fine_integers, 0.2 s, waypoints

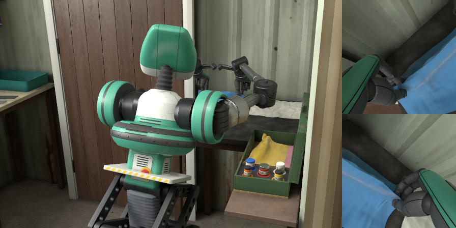R 755 -113 839, -1 0 -100, 99 15 -1, 0, tips 16 44 124, 23 61 124, 6 56 126, -10 43 56, -22 42 51. L 738 76 840, -1 0 -100, -100 0 1, 0, tips 14 -36 125, 24 -48 125, 5 -50 125, -10 -43 56, -22 -42 51. Base. Camera -1193 -709 1487, 84 43 -34, 44 -90 -3
75458,-11268,83878,-20480,-23702,165,0,1600,4397,12411,2282,6054,12406,578,5563,12631,-994,4266,5564,-2182,4192,5070,73816,7561,83955,22115,-22191,-146,0,1450,-3619,12534,2408,-4775,12478,525,-4985,12472,-1017,-4270,5583,-2178,-4152,5093,0,0,0

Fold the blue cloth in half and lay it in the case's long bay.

75305,-11315,84416,-20488,-23702,167,0,1710,5852,11832,2245,5851,12331,533,4608,12174,-1016,4223,5607,-2112,4108,5140,73738,7635,84494,22114,-22192,-146,0,1683,-5745,11751,2142,-4074,12156,510,-4334,12098,-1029,-4294,5541,-2108,-4065,5176,-1,0,0
